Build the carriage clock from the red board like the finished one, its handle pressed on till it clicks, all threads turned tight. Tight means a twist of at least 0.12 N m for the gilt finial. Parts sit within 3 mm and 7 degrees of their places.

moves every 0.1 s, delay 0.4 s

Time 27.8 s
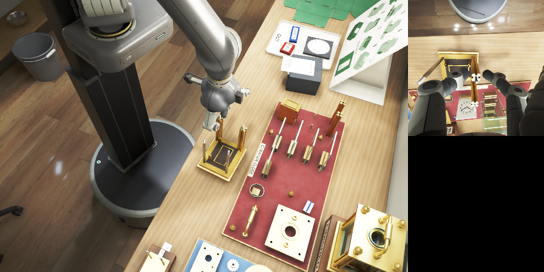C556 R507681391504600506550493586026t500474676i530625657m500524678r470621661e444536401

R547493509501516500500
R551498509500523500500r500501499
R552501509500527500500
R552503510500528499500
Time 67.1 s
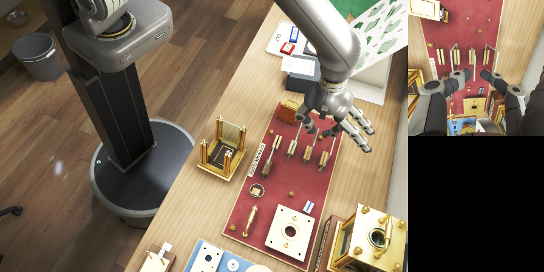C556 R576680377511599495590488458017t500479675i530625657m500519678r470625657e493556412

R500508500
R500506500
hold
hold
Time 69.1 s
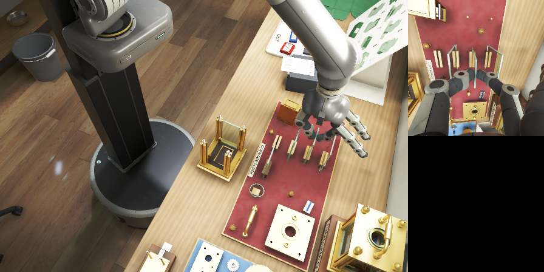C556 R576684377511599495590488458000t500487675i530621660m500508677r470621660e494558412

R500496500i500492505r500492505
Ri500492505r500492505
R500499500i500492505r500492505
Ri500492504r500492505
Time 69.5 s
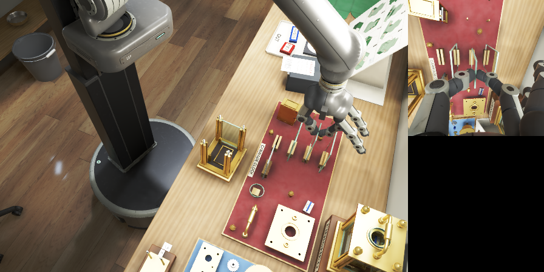C556 R576679377511599495590488458000t500488675i530613667m500508677r470613666e493556412

hold
R499498500
R499488500500501500500i500497501r500499500
R498476500500504500500
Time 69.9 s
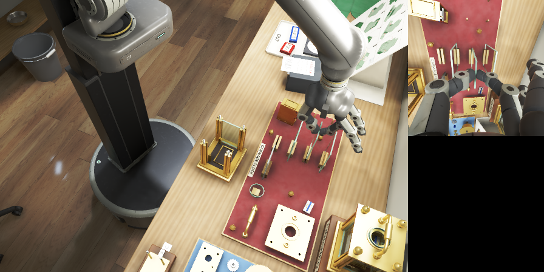C556 R576678377511599495590488458000t500488675i530602673m500508677r470602673e493556413

R493462499499511500500
R486455498499518501500r500498500
R476455497499526501500
R467461495499533501500r500497501
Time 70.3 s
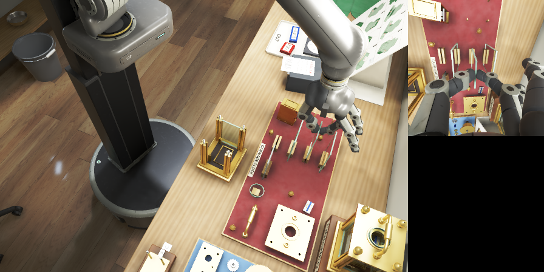C556 R576675377511599495589488456000t500488675i530596676m500508677r470598676e491553414

R459470493499535502500
R453478492500536502500
R450486491500536502500
R448492491500536503500
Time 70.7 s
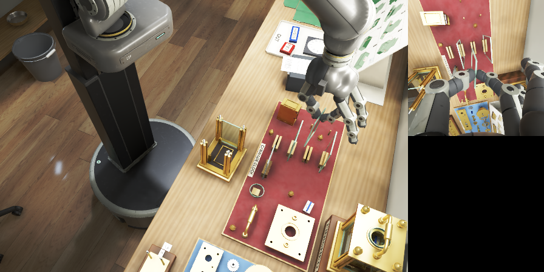C556 R570658376509599491575488435000t500488675i530595676m500508677r470596675e485545420

R447496491500536503500
R447498490500536503500
R447498490500535503500
R448499490501532502500
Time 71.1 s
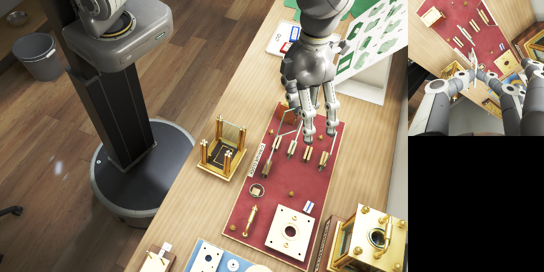C556 R547647372500599488523488404000t500488675i530595676m500508677r470595676e472534429

R451500491501524502500
R456503492500515502500
R468506495500508502500
R481509497500503501500
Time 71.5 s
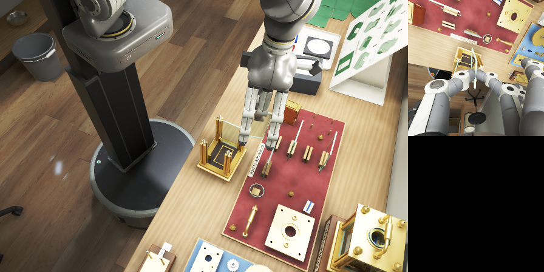C556 R524646368491599490471488405000t500488675i530595676m500508677r470595676e463530432

R492507498
hold
hold
hold
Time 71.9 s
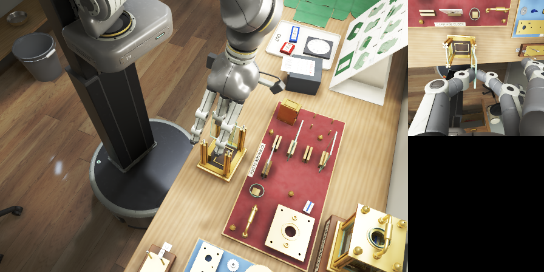C556 R508647365488599493452488413000t500488675i530595676m500508677r470595676e458528432

R500503500
R500507500
R500509500
R500509500
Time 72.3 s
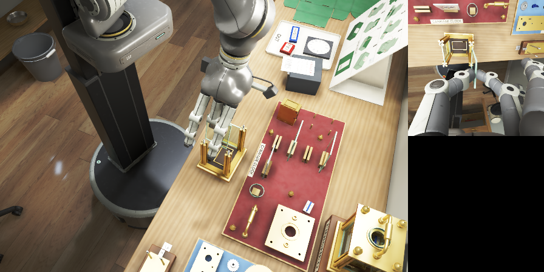C556 R506649365488599493452488413000t500488675i530595676m500508677r470595676e458528432

R500508500
R500506500
R501503499
R501502499
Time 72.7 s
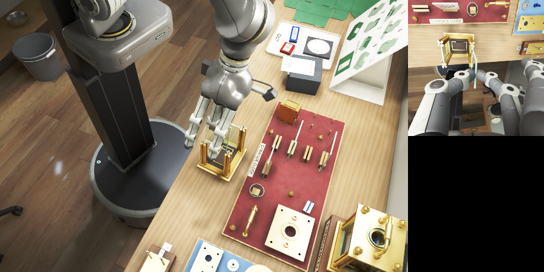C556 R506652365488599493452488413000t500488675i530595676m500508677r470595676e460529431

hold
R500501500
R498502501499500498500
R496502502498500497500
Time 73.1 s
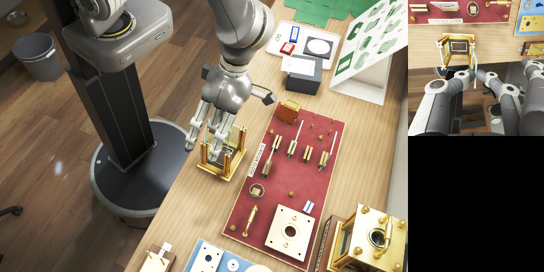C556 R506655365488599493452488413000t500488675i530595676m500508677r470595676e461529430

R495502503498500496500
R495502503498500496500
hold
hold
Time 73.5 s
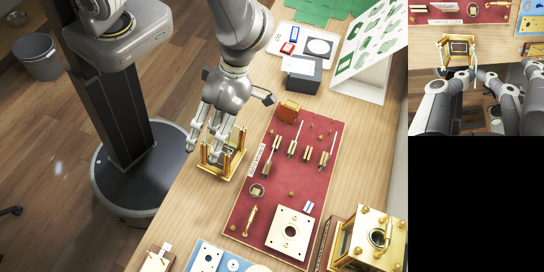C556 R506656365489599492452488413000t500488675i530595676m500508677r470595676e460528431

hold
R500506500
R499513500
R500521500
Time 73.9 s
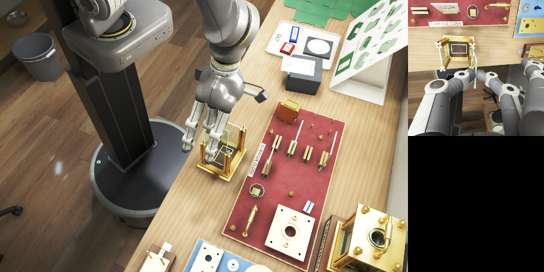C556 R504656366494599490451488414000t500488675i530595676m500508677r470595676e457527432

R500527499
R500532500
R500533500
R500530500
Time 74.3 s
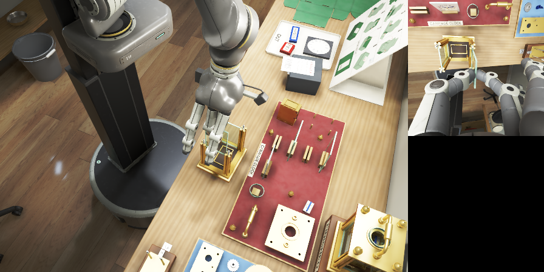C556 R504660366493599490451488414000t500488675i530595676m500508677r470595676e461529430

R500525500
R500518500
R499513501
R499508501
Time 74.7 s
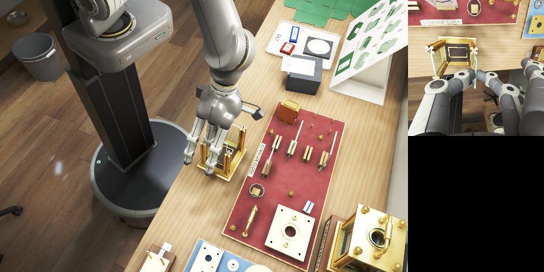C556 R504675366493599490451488414000t500488675i530595676m500508677r470595676e469534425

R500504500
hold
hold
Rt500512495m500481491
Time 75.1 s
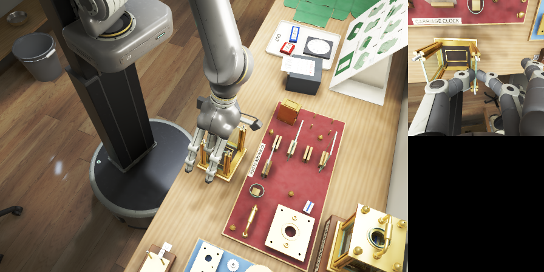C556 R504682366493599490451488414000t500488675i530595676m500508677r470595676e472536423

Rt500504498m500493497
Rt500499500m500501500
Rt500498500m500502500
R500500500t500497500m500503500
Rt500496500m500503500
hold
Ri500508496m500504500r500509496
Ri500516491m500504500r500517491
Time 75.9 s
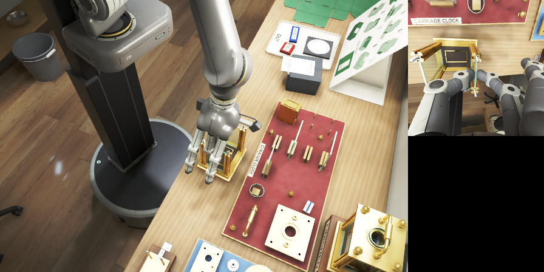C556 R504683366493599490451488414001t500486675i530595676m500510678r470595676e473537422

Rt500499501i500517490r500517491
Rt500499501i500516490r500516489
Ri500513491r500514489
R500498500t500495500i500511492m500505500r500511491
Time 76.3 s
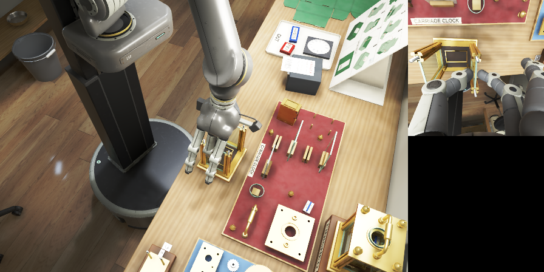C556 R504683366493599490451488414008t500483675i530599674m500514677r470599674e473537422

R500489500t500487500i500508494m500513500r500508494
R501479501t500482500m500518500r500504497
R506474505i500502498
R513474510t500491500
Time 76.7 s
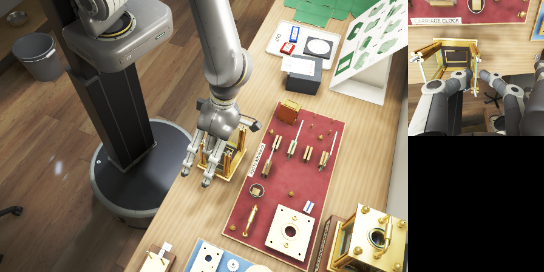C556 R504683366493599490451488414012t500481676i530618662m500516678r470618662e473536422

R525480518501501500500i500502498r500502498
R534488525502501499500i500503497
R538496529502501499500
R539501530502501499500
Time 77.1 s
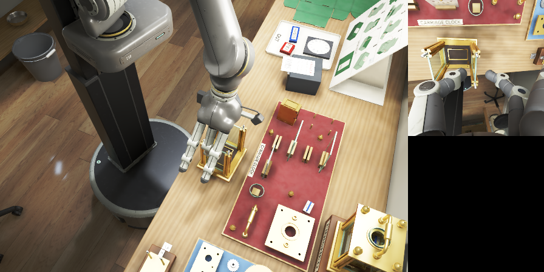C556 R506674367494599490451488414044t500466676i530623659m500533678r470623659e468532428

R539505531503501499500e515507503
R539507530503501498500
R539508529502501498500
R539509530502500498500
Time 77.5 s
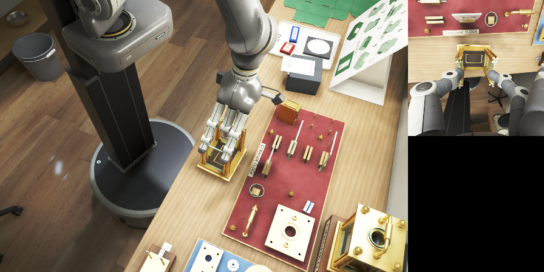C556 R521669379495600492449490414048t500463676i530622659m500535678r470623659e471533432

R539509530502501498500
R538509529502501498500
R538511529503501498500
R537514529502501498500
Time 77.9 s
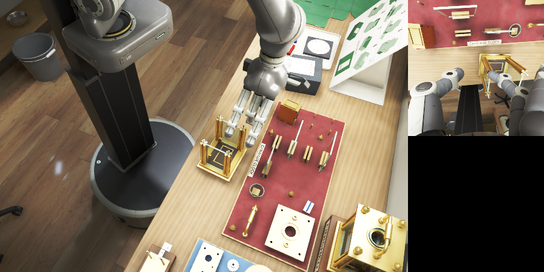C556 R538672392496600495448494415048t500463676i530622659m500535678r470623659e480538434

R533517525501501498500
R527519521501500498500
R516519512
R507517505
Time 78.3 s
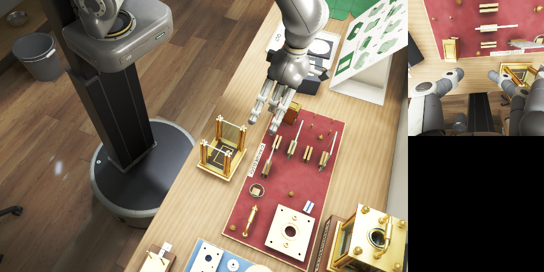C556 R554676404498600499447498416048t500463676i530622659m500535678r470623659e487542436

R502509501
R500502500
hold
hold
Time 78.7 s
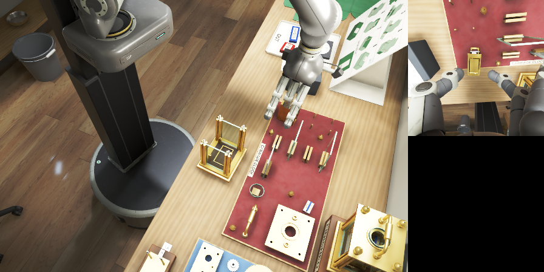C556 R566685413499600500446500416048t500463676i530622659m500535678r470623659e496550439

R499504499
R499509499500499500500
R499514500
R500516500
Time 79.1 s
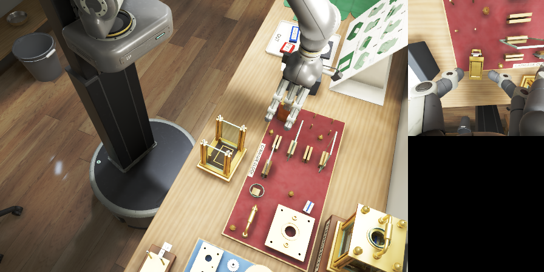C556 R566687413500600500446500416048t500463676i530622659m500535678r470623659e498551439

R500514500
R500511500
R500507500
hold
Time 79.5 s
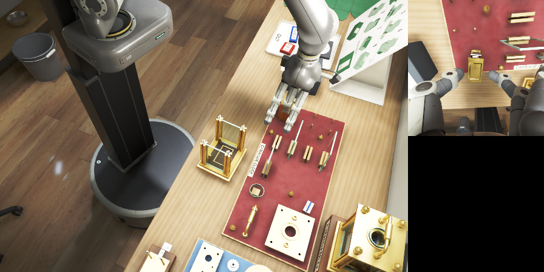C556 R566692413500600500447500415048t500463676i530622659m500535678r470623659e500554438

hold
Rt500504500i500503498m500497501r500502498
R500500500t500505500m500496501
Rt500505500m500496500
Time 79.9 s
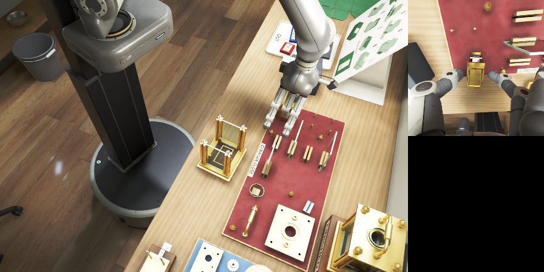C556 R566696413500600500447500415048t500463676i530622659m500535678r470623659e502556438

Rt500505500m500494500
Rt500505500m500494500
Rt500505500
Rt500505500m500495500
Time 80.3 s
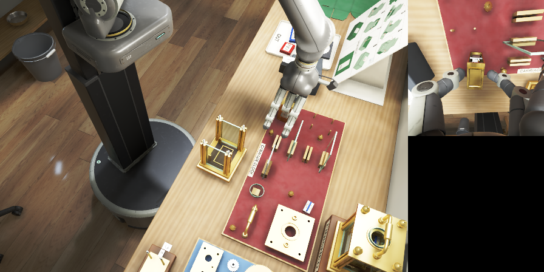C556 R566696413500600500447500415041t500467676i530624657m500532678r470622659e501556438

Rt500500499m500494500
Rt500499500m500494500
Rt500505499m500494498
Rt500515496i500494505m500482493r500499500
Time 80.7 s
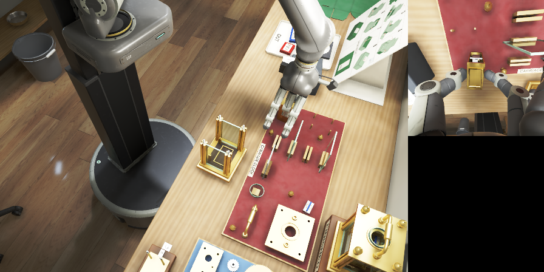C556 R566696413500600500447500415032t500471676i530624657m500526678r470622660e501556438

Rt500524491i500493506m500470486r500496504
Rt500526490i500493506m500467484r500493506
R499496499i500492506m500466483r500493505
R499493500i500492506m500465483r500493505
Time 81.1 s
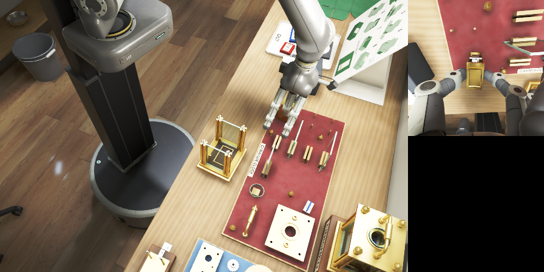C556 R566696413500600500447500415028t500471676i530624657m500523678r470622660e501556438

R500489500i500492506r500493505
R500487500i500492505r500493505
R501488500i500492505r500494504
R500492500i500492505r500497502
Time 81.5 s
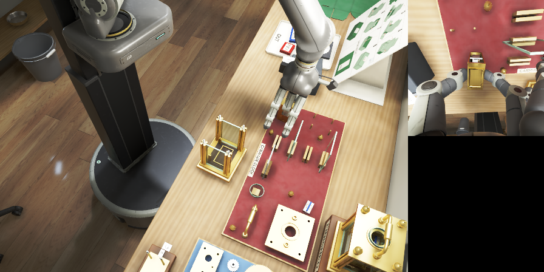C556 R566696413500600500447500415025t500474675i530615664m500522678r470613666e501556438

Ri500492505r500501499
Ri500493504r500500499
hold
Ri500498501r500496502
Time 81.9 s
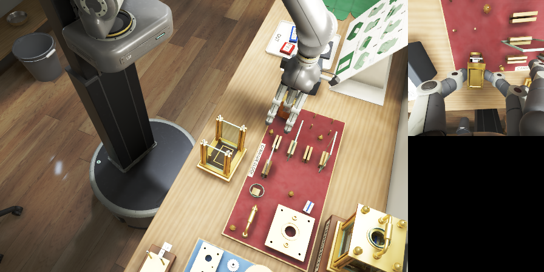C556 R566691413500600500447500415025t500474675i530605671m500522678r470605672e499553438

R500496499i500499500r500493504
R499487499
R498476496500502500500
R493466489500506500500i500497501r500497501
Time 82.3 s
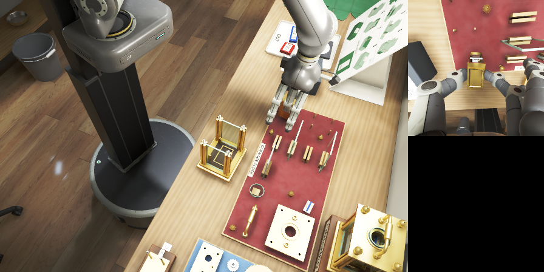C556 R566691413500600500447500415025t500474675i530598675m500522678r470605671e499553438

R487462481500509500500
R482465472500515500500
R478471465500520501500r500497501
R474476463500522501500
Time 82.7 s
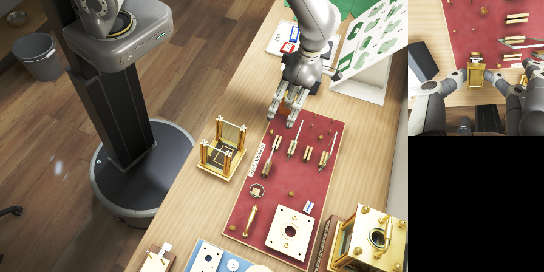C556 R565682411500600500443500418025t500474675i530597675m500522678r470598675e495549439

R471479464500524500500
R467479467500525500500
R464478470500524501500
R461479475500524501500
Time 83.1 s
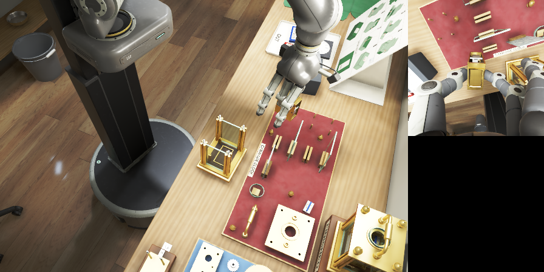C556 R557670399500600500426500433025t500474675i530595676m500522678r470596676e488543437

R459479479500525501500
R457479484500524501500
R456482488500523501500
R460491492500521501500
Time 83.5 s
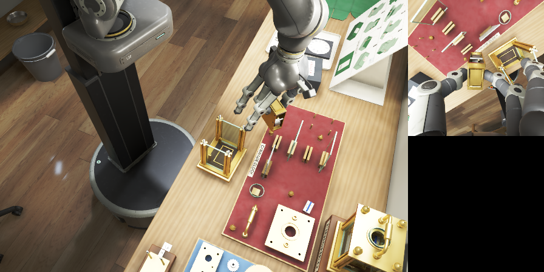C556 R539661383500600500404500470025t500474675i530595676m500522678r470595676e477536436

R466503494500519501500
R473520495500519501500
R480535496500520501500
R488544498500520501500e524512489
